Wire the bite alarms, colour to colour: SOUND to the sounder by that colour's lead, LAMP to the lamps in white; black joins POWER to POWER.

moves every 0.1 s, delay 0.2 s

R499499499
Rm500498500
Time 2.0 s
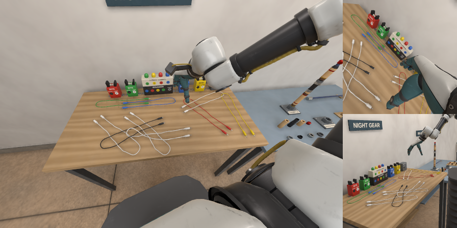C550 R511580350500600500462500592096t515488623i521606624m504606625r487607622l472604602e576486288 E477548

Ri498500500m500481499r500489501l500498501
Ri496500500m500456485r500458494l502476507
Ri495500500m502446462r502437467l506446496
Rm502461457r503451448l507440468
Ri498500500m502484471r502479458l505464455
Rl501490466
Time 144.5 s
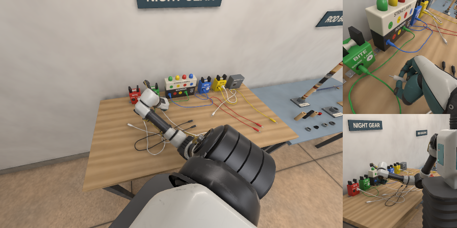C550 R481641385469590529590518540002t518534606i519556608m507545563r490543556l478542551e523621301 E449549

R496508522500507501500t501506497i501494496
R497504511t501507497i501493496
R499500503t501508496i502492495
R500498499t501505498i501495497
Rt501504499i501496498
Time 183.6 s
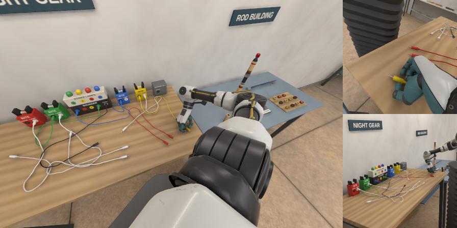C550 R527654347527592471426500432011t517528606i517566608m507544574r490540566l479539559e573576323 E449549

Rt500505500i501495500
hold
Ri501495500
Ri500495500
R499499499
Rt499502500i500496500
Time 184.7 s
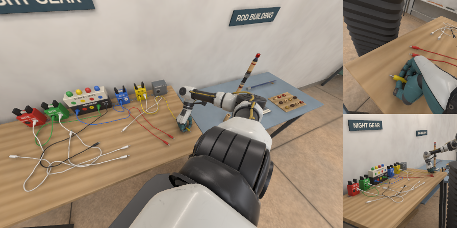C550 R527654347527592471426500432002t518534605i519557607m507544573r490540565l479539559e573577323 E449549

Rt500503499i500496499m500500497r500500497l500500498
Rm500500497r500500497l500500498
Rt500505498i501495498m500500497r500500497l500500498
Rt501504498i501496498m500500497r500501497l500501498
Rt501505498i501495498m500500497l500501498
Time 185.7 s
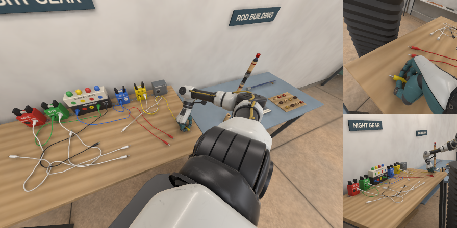C550 R526652348527592471427500432001t518535606i519556607m507544563r490541557l478541551e572576323 E449549

R466459519501525486500
R466468519504529483500t501505498i501495497
R468475518506531482500t501506497i502493496
R470480517507531483500t501505498i501495497
R472484516508531484500t500504498i500496498
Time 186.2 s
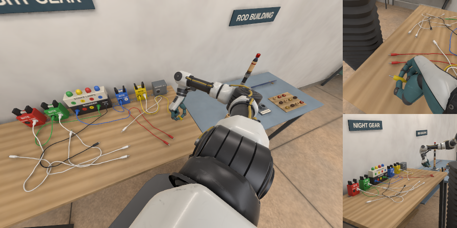C550 R513634355533586460411514457001t518535606i519557608m507545562r490543556l478542551e568574327 E449549

R473486515509531485500i500496498
R473487515511532486500
R475488514511532488500t501504498
R477489514512533489500
R479490513512533491500t501505497i501495497
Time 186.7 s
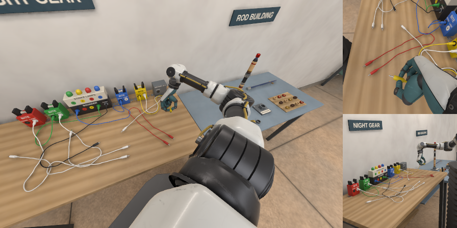C550 R500626363533583454409541509001t518535606i519557608m507545562r490543556l478542551e563579329 E449549

R479490513513533493500t500506497i501494497
R481490512514533496500t501507497i502493496
R482490511514533498500t501508496i502492495
R484490509514534500500t501510495i501491494
R486491508513533501500i501490495
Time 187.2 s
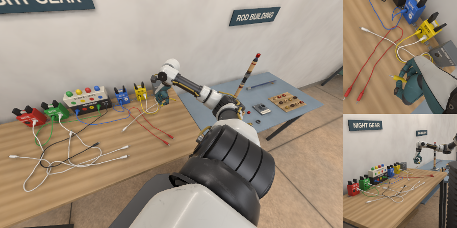C550 R490622370520588457434544561001t518535606i519556607m507545562r490543556l478542551e558586328 E449549

R488491507513533503500t501511495i502489495
R490490505513533505500
R492489503514533507500
R495488501513532508500
R498487500513532509500
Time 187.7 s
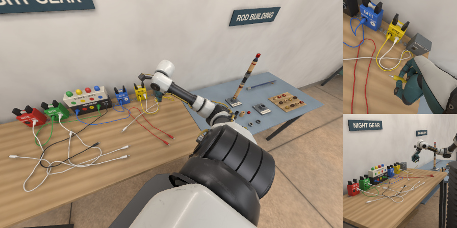C550 R482618375497596473478526594001t518535606i519556608m507545562r490543556l478542551e553596324 E449549

R501485498513532510500t502510495i502491495
R502484497512530511500t502511494i502490494
R501482496511527512500t502512494
R498483497509520510500
R493486500506513507500t501510495i502491495
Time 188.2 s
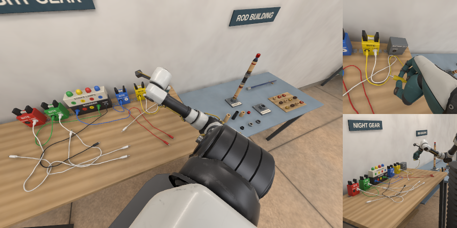C550 R481613376474597501527506596001t518535606i519556608m507545562r490543556l478542551e546607316 E449549

R492490502503506504500t501511494i502490494
R494495502t501508496i501493496
Rt501505498i501495498
R499499499500500500500
hold
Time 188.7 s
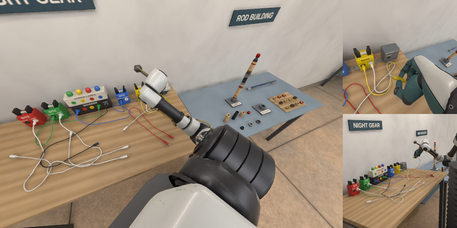C550 R479607378465592516546502589001t518535606i519556608m507545562r490543556l478542551e537613312 E449549

hold
B501501500
B505505503
B512513509
B520524515
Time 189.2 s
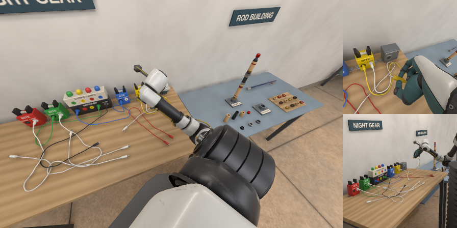C550 R479607378465592516546502589001t518534606i519556608m507545562r490543556l478542551e536613312 E449549

B528534521
B535542526
B540546529
B542549531
B543550532
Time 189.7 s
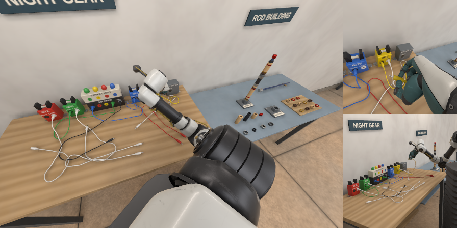C550 R478607377465592516546502589001t518534606i519556608m507545562r490543556l478542551e533614311 E449549

B541549531
B538545528
B533540525
B527532520
B519522514
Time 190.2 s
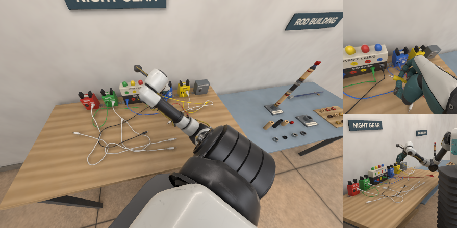C550 R479607377465592516546502589001t518534606i519556608m507545562r490543556l478542551e537613312 E449549

B511512508
hold
hold
hold
hold
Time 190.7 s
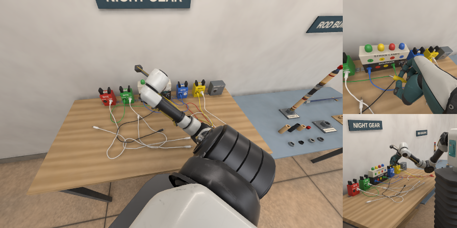C550 R480607378465592516546501589001t518534606i519556608m507545562r490543556l478542551e540612313 E449549

hold
hold
hold
hold
hold
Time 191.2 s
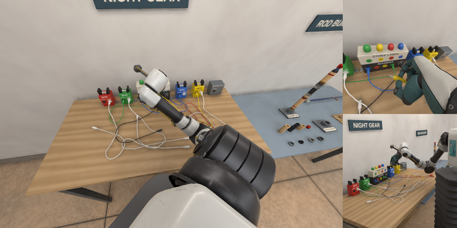C550 R479607377465592516546502589001t518534606i519556608m507545562r490543556l478542551e536613312 E449549

hold
hold
hold
R498505501501504500500
R497512504501509500500
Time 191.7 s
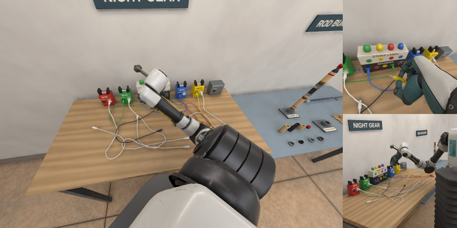C550 R479607378465592516546502589001t518534606i519556608m507545562r490543556l478542551e536613312 E449549

R496524507500519501500
R495531510499528502500
R494537512499535502500i501494496
R493537513500537501500t501507497i501493495
R493538514500537500500t501508496i501492495
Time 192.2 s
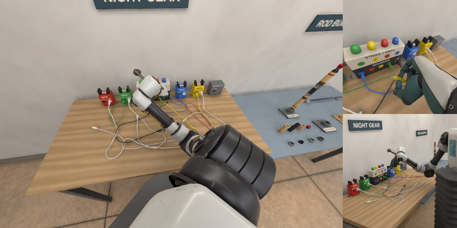C550 R478617381469592525568503573001t518534606i519556608m507545562r490543556l478542551e525619306 E449549

R492540515500536499500t502507497i501493496
R492539518500531498500t501505498i501495497
R493537519500523498500t501506498
R495529518501514499500t501505498
R497520514500507500500t501507497i501494497
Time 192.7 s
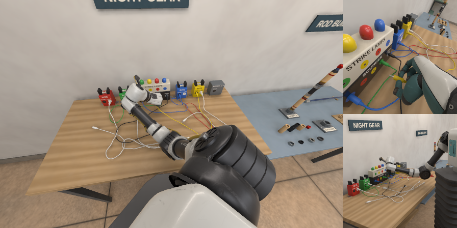C550 R475636390488592537597503525001t519534606i519556608m507545562r490543556l478542551e503617304 E449549

R499509508500502500500t501508496i501493496
R500502503t501507497i501494497
Rt501505498i501495498
R500498498
Ri501495497
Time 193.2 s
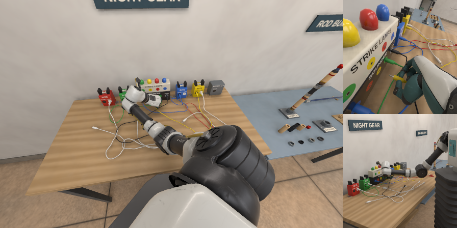C550 R474644395492592538599502516001t519534606i519556608m507545562r490543556l478542551e497612307 E449549

hold
hold
R500498498
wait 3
R500497505
R499497511499500500500
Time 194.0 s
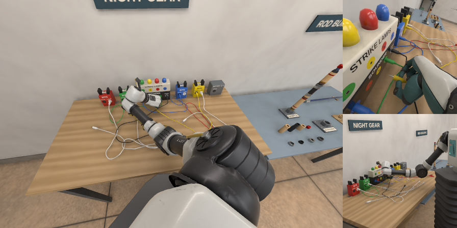C550 R474644395492592538599502516002t519534606i519556608m507545562r490543556l478542551e497612307 E449549

R499497515
R498498515499500500500
R498498512
R499497508
R499497505
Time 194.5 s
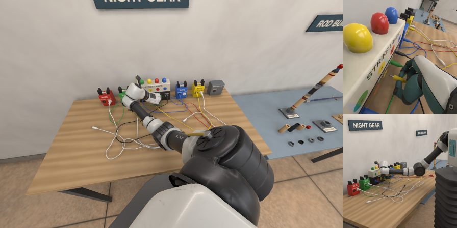C550 R473644401492593537599502516002t519534606i519556608m507545562r490543556l478542551e495609311 E449549

R499497505
hold
R500498501
Rt501507497i501494497
Rt501508496i501493496
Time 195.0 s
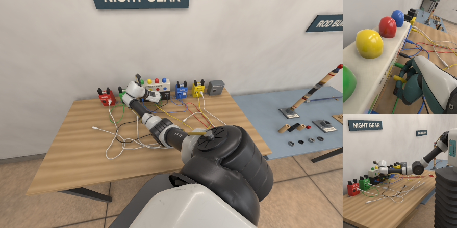C550 R473644404492593537599502516002t518534606i519556608m507545562r490543556l478542551e493606313 E449549

Rt501509496i501492496
R500498500500501500500t502515492i503487492m500500501r500500501
R499498500501502500500t503522487i504481486l500499501
R498498502502503500500t504523485i505479484
R498497504501504500500t504523485i505478484r500500499
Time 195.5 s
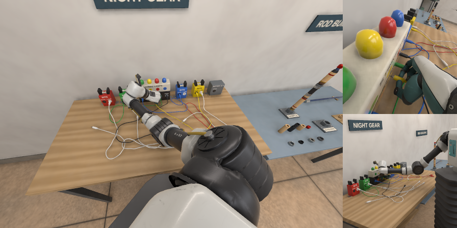C550 R473644404492593537599502516000t518535606i519556608m507545563r490543556l478542551e493605313 E449549

R497497506500505500500l500501499
R497496507499505500500
R497496508500504500500
R498496509500503500500
R498496509
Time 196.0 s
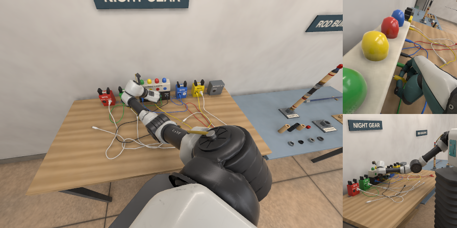C550 R472644406495593537600502509000t517536606i519556608m507545563r490543556l478542551e489601316 E449549

hold
hold
hold
R499497502t503512494i503487493
R500497499500500500500t501500500i500499500
R500498498t500498500i500502500
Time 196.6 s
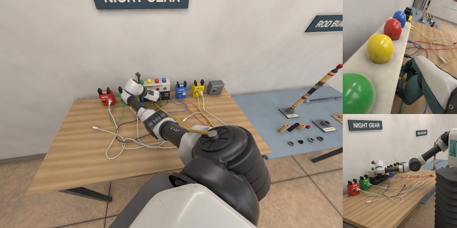C550 R472644408496593537600501507000t516536606i518557608m507545563r490543556l478542551e487598318 E449549

R500498498t500496500i500504500
R502494496500499500500t500492501i499509499m500499503r500499502l500499501
R505490492501498501500t501492501i499509499m500499506r500497504l501497503
R511487486501494503500t501497500i499508499m500500506r500499505l501498506
R516488481500489504500m500500506r500499503l501498505
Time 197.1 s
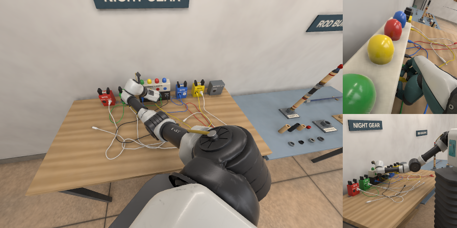C550 R472643406496593537600502507007t516531606i518561608m507545564r490543556l478542551e488599316 E449549

R519488480497480504500i499500500m500500505r500500502l500500502
R520489482495472504500i500497501r500500502l500500502
R518490485494466502500r500500502
R515492488494463500500i500498500r500500502
R510493490493462498500m499500501r500500502l501500502
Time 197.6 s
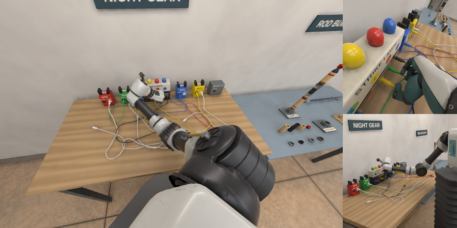C550 R478639399482593532595508530013t517528606i517567608m507544573r490541562l478539557e506613311 E449549

R507494492493462497500r500500502
R504495491493462496500r500500502
R503496490493463495500
R502497489493463495500r500499501
R502498489492463495500
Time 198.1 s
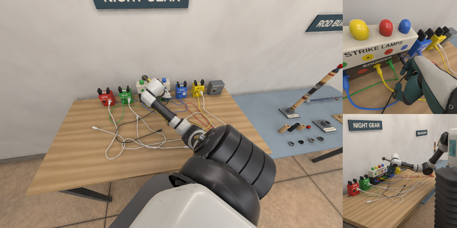C550 R483637394473596507561512579012t517528606i517566608m506544574r490541565l479539559e530614312 E449549

R502499487492463495500
R502499486492463494500
R503499485493463495500
R504500484492463496500
R505500483492463497500
